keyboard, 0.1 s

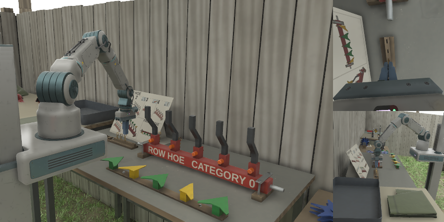R -217 473 1566, -1 100 0, -66 -1 -75, 1. Base. Camera 552, 0 22 98, 100 -2 0

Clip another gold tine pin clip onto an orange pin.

> d7 r12 s3 x1
